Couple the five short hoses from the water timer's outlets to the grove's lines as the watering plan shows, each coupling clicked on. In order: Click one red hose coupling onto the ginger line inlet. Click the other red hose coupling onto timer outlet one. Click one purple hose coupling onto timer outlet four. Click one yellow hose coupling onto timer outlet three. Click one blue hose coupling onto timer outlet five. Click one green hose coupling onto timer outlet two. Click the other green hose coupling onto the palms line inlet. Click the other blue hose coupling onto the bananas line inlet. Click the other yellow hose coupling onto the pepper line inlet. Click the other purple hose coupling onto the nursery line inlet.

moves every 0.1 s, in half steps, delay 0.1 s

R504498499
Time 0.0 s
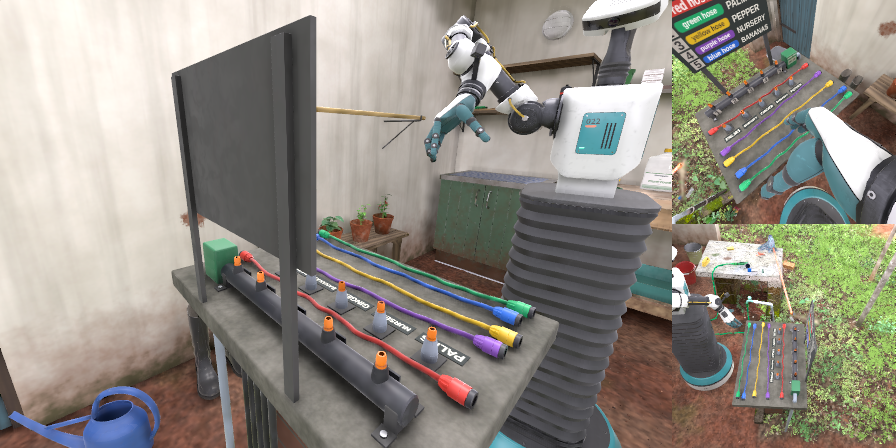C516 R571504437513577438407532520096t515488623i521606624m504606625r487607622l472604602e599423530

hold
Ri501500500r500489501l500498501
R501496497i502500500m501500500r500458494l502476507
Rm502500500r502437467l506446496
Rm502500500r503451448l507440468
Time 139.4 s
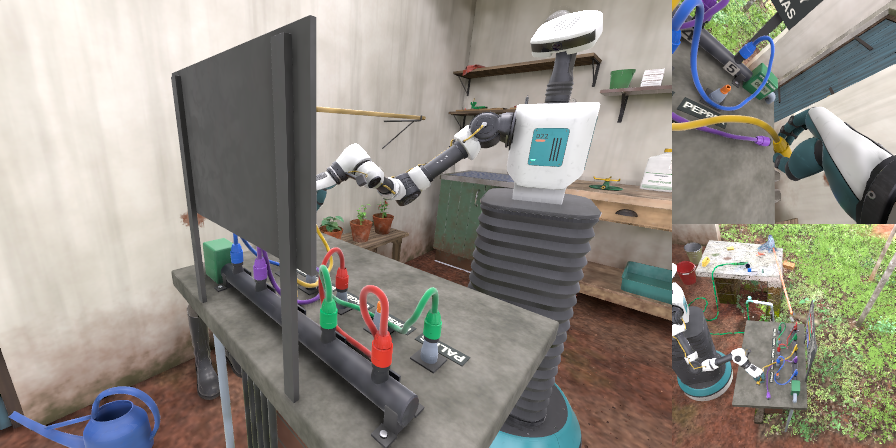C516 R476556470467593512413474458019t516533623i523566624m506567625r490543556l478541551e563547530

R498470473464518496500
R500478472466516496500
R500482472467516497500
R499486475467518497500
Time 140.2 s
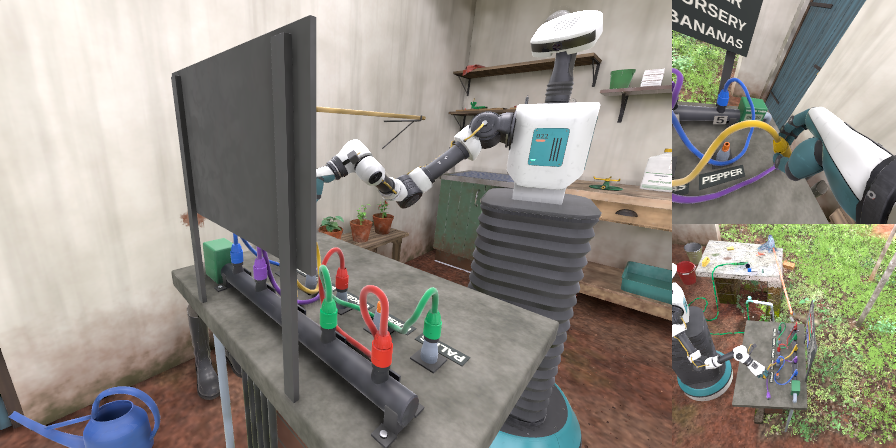C516 R474549457469591474406467496019t516533623i523566624m506567625r490543556l478541551e563548524

R500502470467516497500
R501502470467518497500
R501504470467518497500
R501506470464518496500
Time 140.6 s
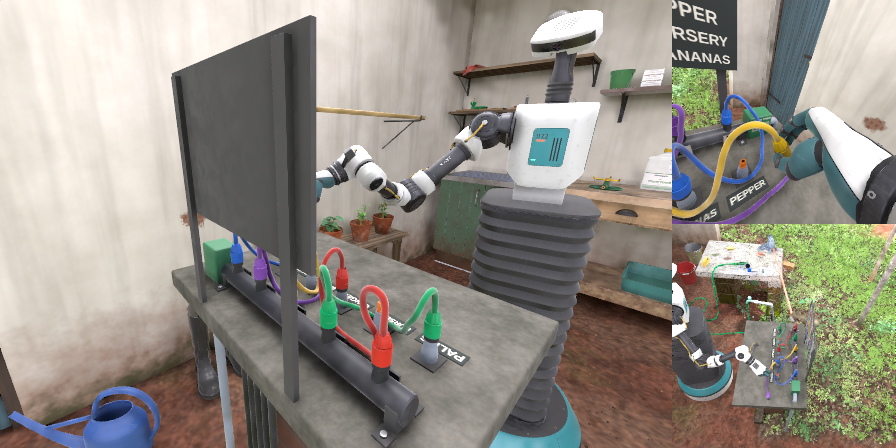C516 R474550450468584456405471515019t516533623i523566624m506567625r490543556l478541551e565551519

R500506470464518496500
R499508468465518498500
R498514467467516497500
R496524465469516497500
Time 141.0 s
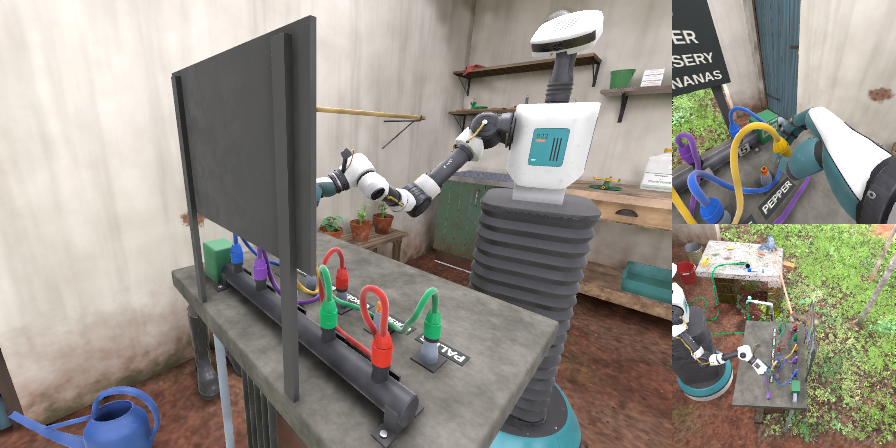C516 R473551443463572441408480534019t516533623i523566624m506567625r490543556l478541551e569554514

R491534465471516498500
R490542467478512498500
R490544472485506499500
R494526485492504501500
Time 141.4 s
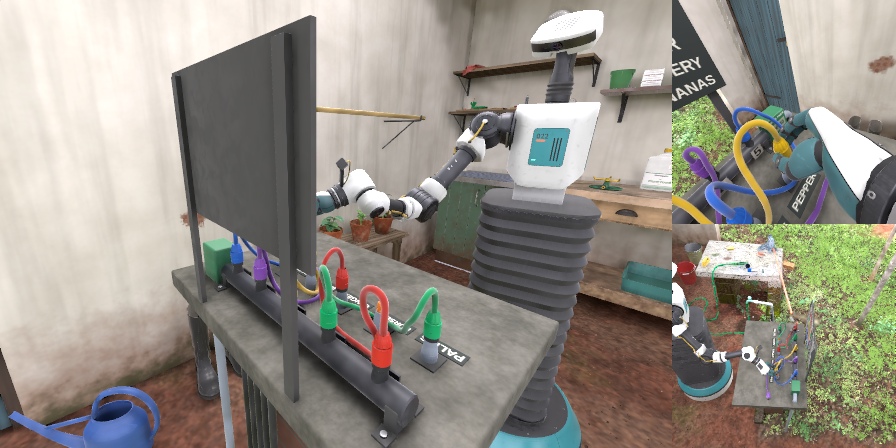C516 R471558435458560432412490546019t516533623i523566624m506567625r490543556l478541551e572556506

hold
R503496501
hold
hold
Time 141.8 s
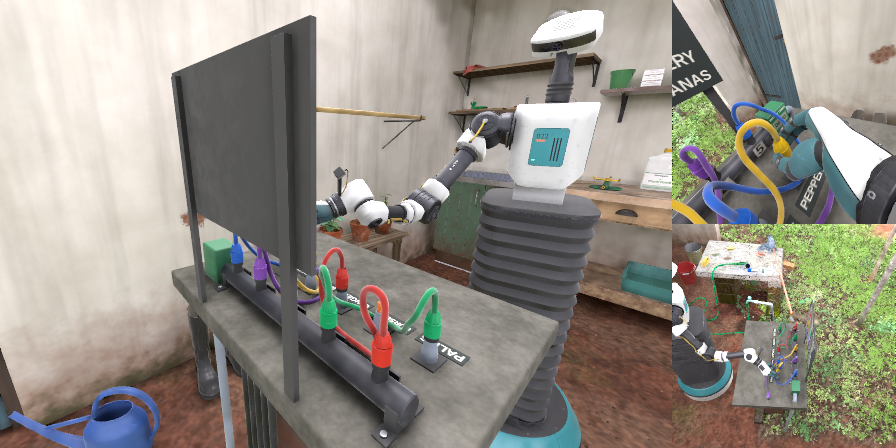C516 R469562433457557431413492548019t516533623i523566624m506567625r490543556l478541551e573556504

hold
hold
Rt499521491
hold
hold
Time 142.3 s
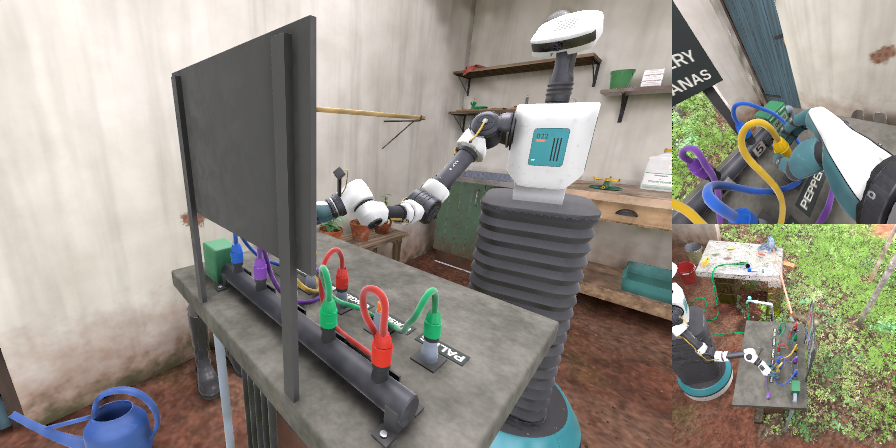C516 R469562433457558431413492548019t515533623i523566624m506568625r490543556l478541551e573556503

hold
R503502501500500496500
R503508503500500494500t502522492m500486495
R503512503500500496500
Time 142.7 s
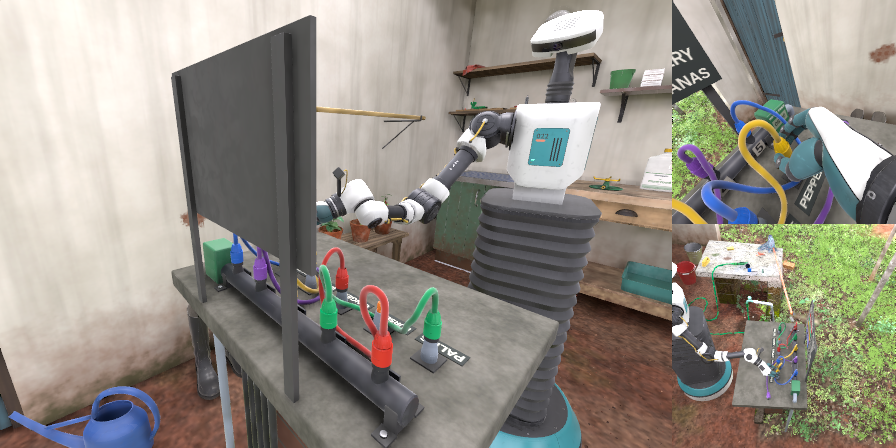C516 R469563433458558431412494548019t514533622i523566624m506568625r490543556l478541551e573556503

R503514501t502523491i499489497
R502514499t502524490m500485494
R503512501i498488497
R504506500t502525490m500484494
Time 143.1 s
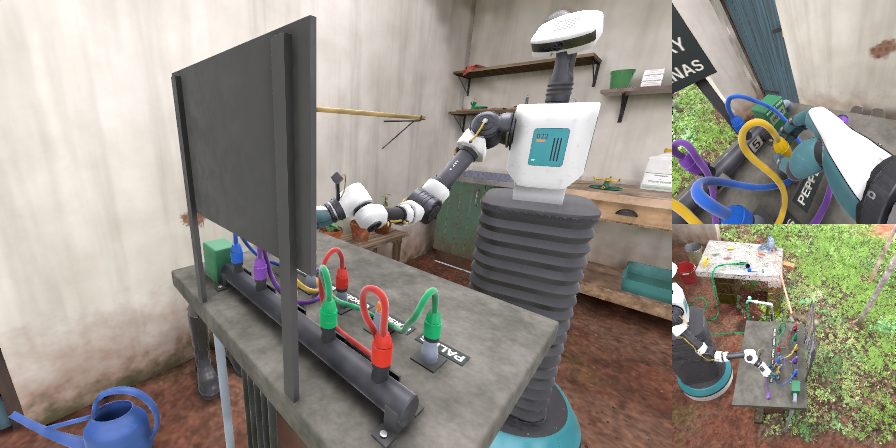C516 R469567433459559431412495548019t515533623i524566625m506568625r490543556l478541551e574556503

hold
Rt503528487i498486495m500483492
hold
hold
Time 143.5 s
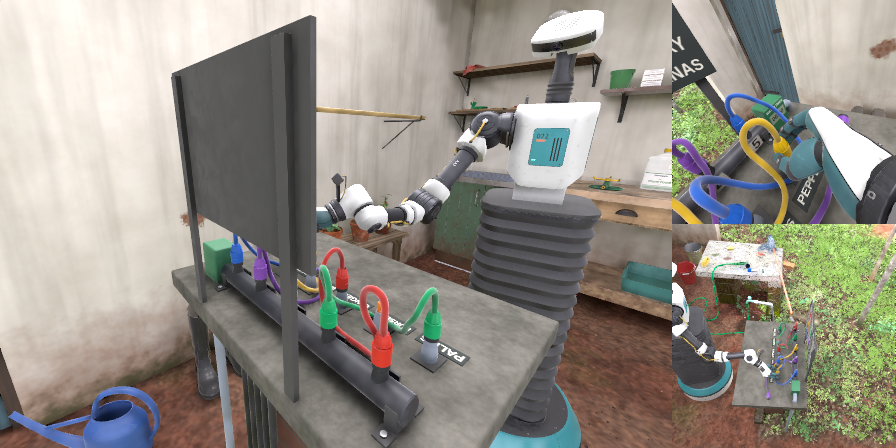C516 R469567433458559431412494548018t515534623i524566625m507568625r490543556l478541551e574557503

R504510500503500501500m499483493
R505520502504500505500
R506530504506500511500
R508536504507500512500
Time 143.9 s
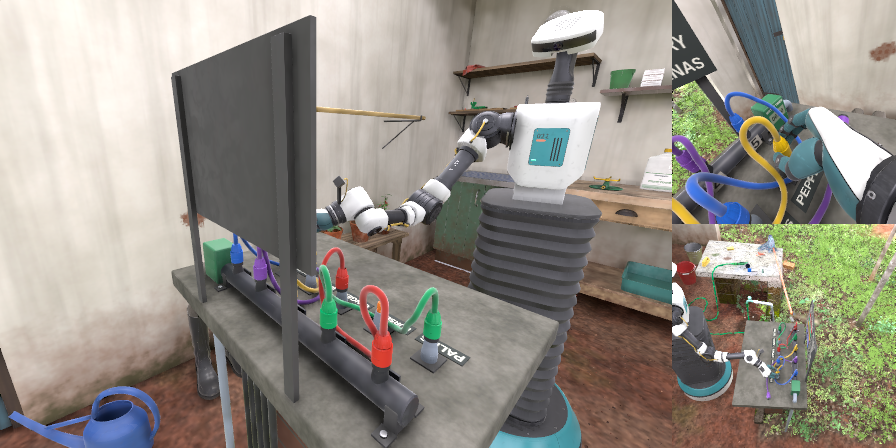C516 R470569433457558431413491548018t516534623i524566625m507568625r490543556l478541551e574557503

R508542504509500512500
R507548502510502509500t501527488i497484495m499484494
R505546502
R505538502
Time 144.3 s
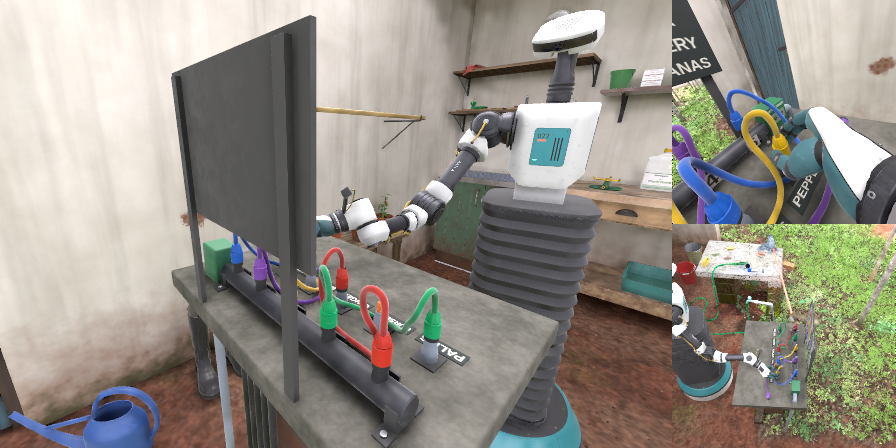C516 R470571433450556434414479547018t521536622i525569625m507569625r490543556l478541551e576559504

hold
hold
R503522503500500489500
R503510501499500485500
R502496499496502482500
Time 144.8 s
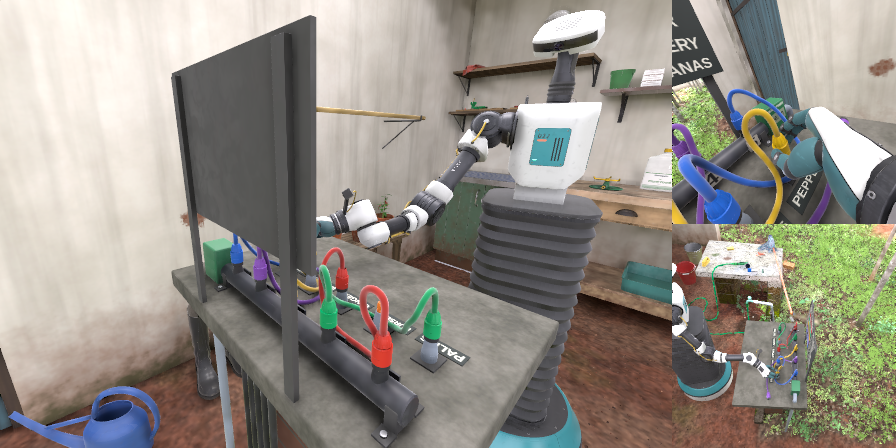C516 R470571433451556433414480547018t521537622i525570625m507569625r490543556l478541551e577559504

R504486499496502484500
R504488499498500490500
Rt502527487i497484495
R506490500
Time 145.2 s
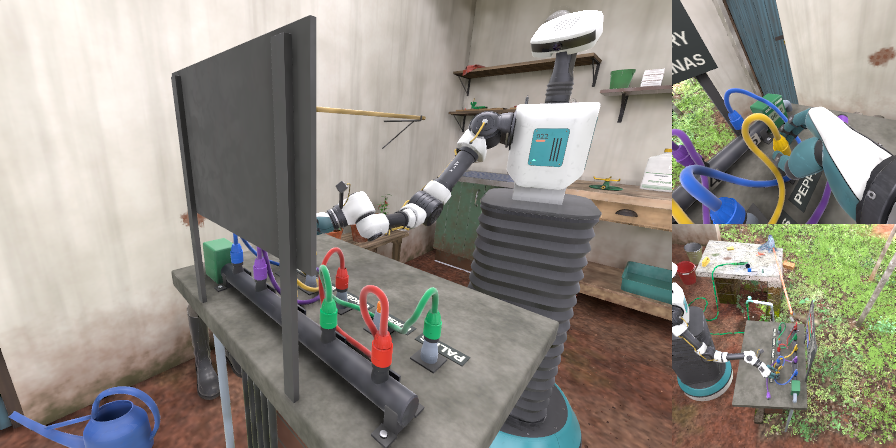C516 R470570433455559433413488547018t518535623i524568625m507569625r490543556l478541551e576558503

hold
hold
R504496500t502515494i499492498m499491497
R505500502498500501500t501500500i501500500m500499500
Rt500498500i500502500m500502500
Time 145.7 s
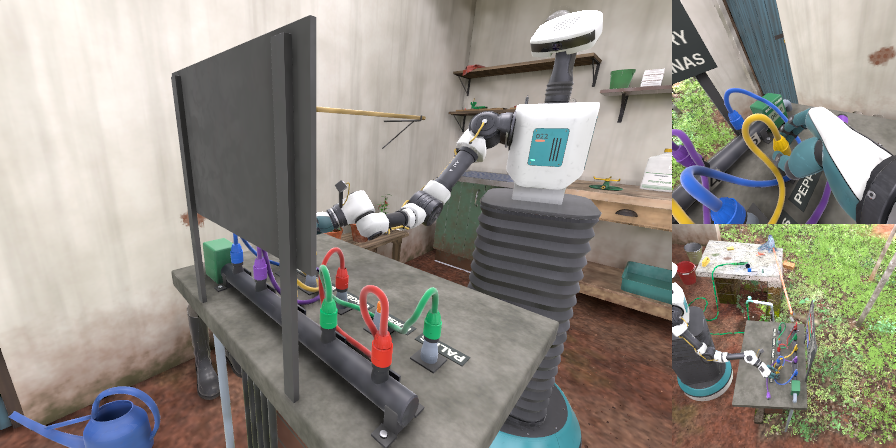C516 R470570433456559433413489547018t518535623i524568625m506569625r490543556l478541551e576558503

Rt500496500i499504500m501504500
Ri499503500
hold
Rm500499500
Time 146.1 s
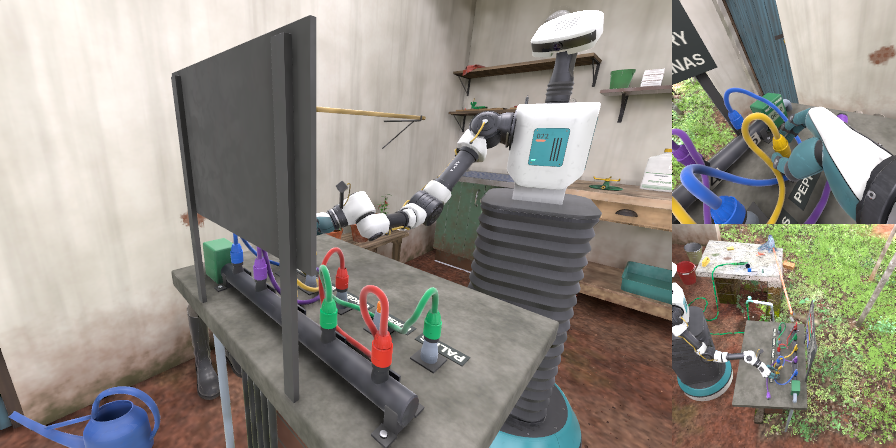C516 R470570433456559432413489547026t518532623i524573625m507573625r490543556l478541551e576558504

Rt500499500m500497500
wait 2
R513490517t499491501i500505500m500504500r500499502l500499501
R523480534t498488502i500507500m499506500r500498506l500499504
R531462555507496502500t498489501i500505500r500499504l500499503
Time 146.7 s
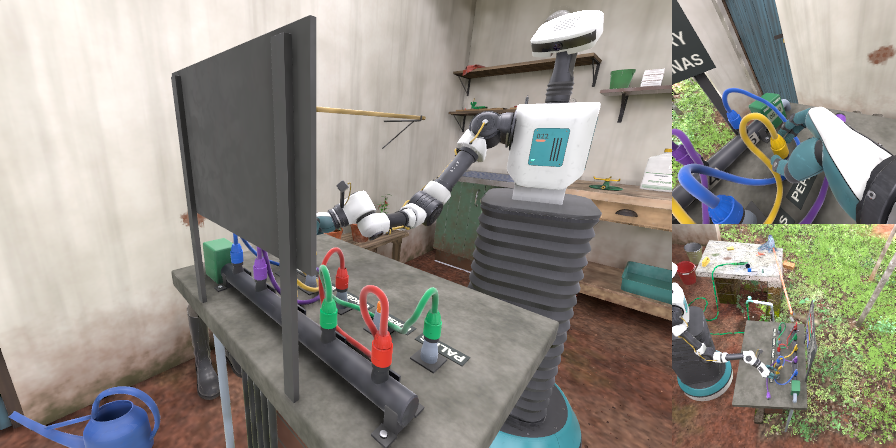C516 R472570435456559432413489548034t517526623i524576625m507574626r490542557l478541552e576559505

R531446561514492503500i500499500r500499503l501499505
R517440551523486504500t499497500i500498500r500499505l501499504
R499444532527482505500l501499504
R488450519533478507500r500501503l500500502
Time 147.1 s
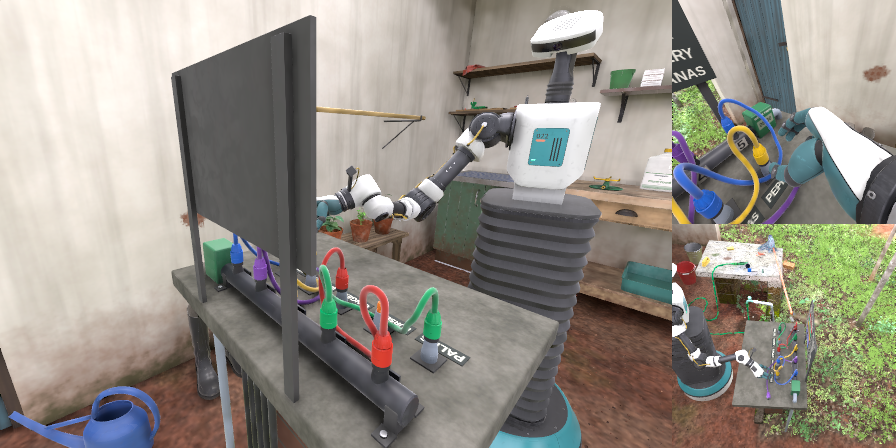C516 R476560446459565436410482540045t516517624i524578625m506578626r490540563l479539558e574559520

R484454514534478506500r500500502l500500501
R484462514534478506500
R484468514533480507500
R487478516533480507500
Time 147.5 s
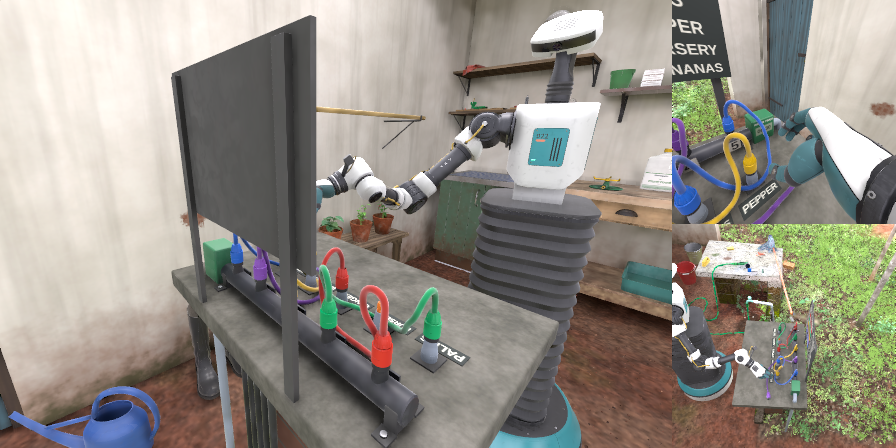C516 R472553450465577448407470520046t515517624i524578625m506578626r490540566l479539559e567553524

R487484516533480507500
R486490514533480507500
R484494514533478507500
R486500514533478507500
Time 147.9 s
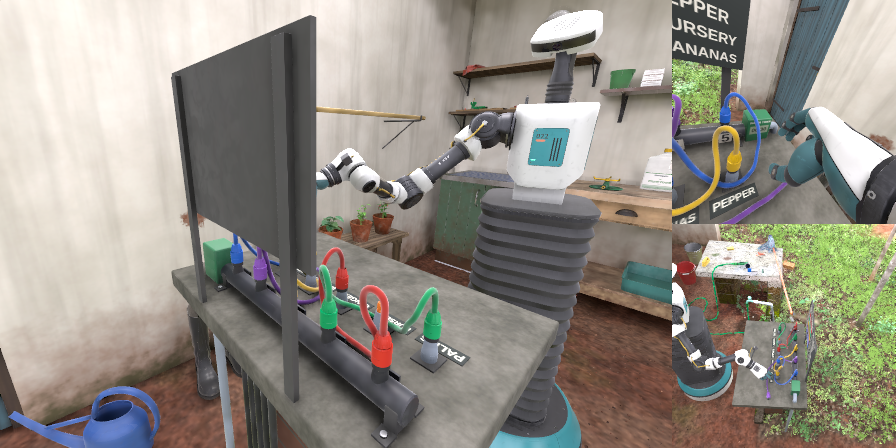C516 R469551453467586462407463498046t515517624i524578625m506578626r490540566l479539559e563549524

R488502513533480507500
R488506513533480509500
R487508511533480507500
R488512513533480507500
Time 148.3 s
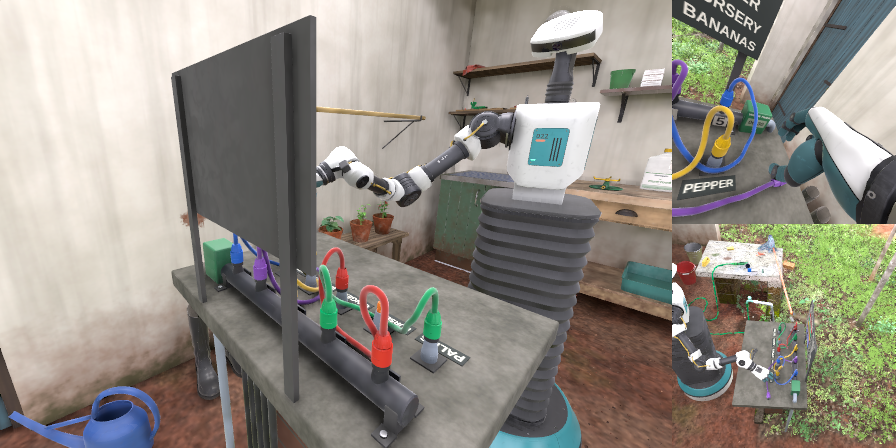C516 R465553457467592478411462475046t515517624i524578625m506578626r490540566l479539559e561546523

R488514513533478507500
R488516513533478507500
R488516513533480507500
R488518513533480509500
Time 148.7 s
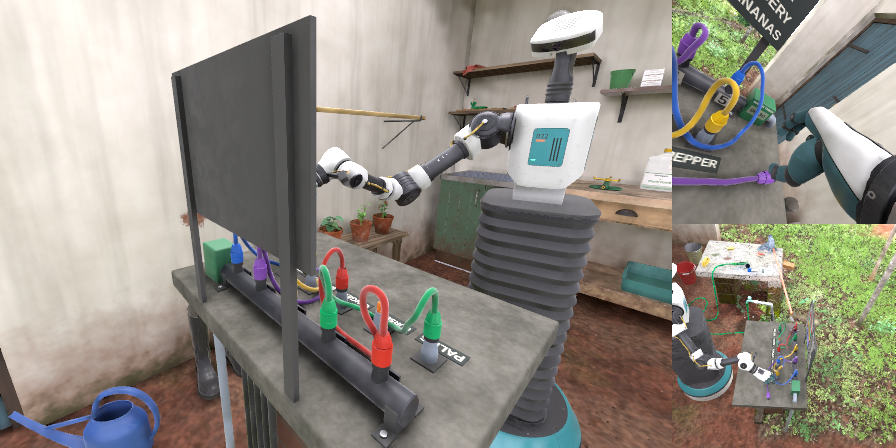C516 R462557460465593495418466454046t515517624i524578625m506578626r490540566l479539559e560545521

R488520513533478509500
R488522513533478507500
R487524516533480507500
R487528516533480507500
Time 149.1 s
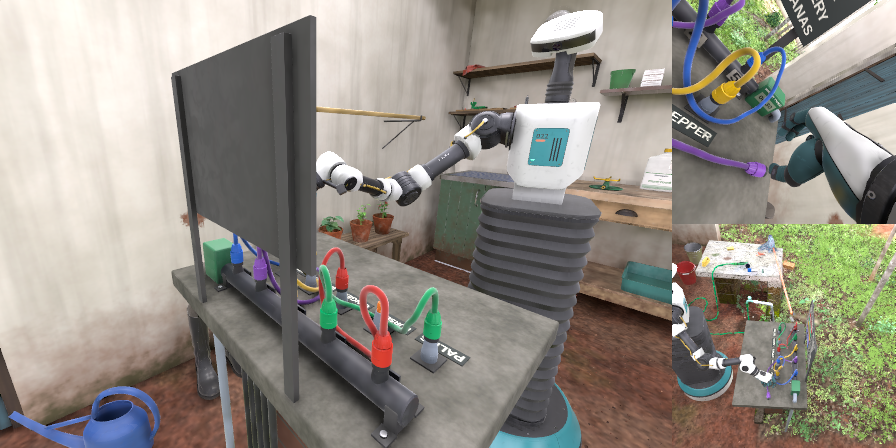C516 R458562463459591511428475435046t515517624i524578625m506578626r490540566l479539559e560544518

R485536516533480507500
R484542519533480507500
R484544519531480508500
R492528514521488505500
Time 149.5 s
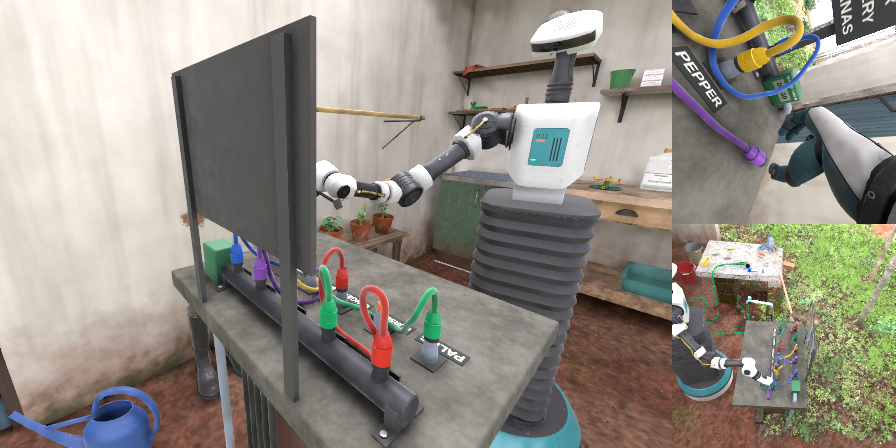C516 R454571467452584525440489421046t515517624i524578625m506578626r490540566l479539559e560544514

hold
hold
hold
hold
hold
